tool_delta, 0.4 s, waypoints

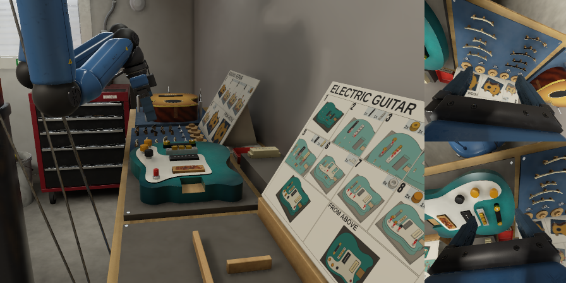R -188 223 1055, 28 96 6, -21 0 98, 83. L -248 195 1314, 35 93 12, -33 0 94, 94. Base. Camera 1260, 0 28 96, 100 -1 0

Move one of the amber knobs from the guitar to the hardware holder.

R526504549500533501457 L500500500 B500500500
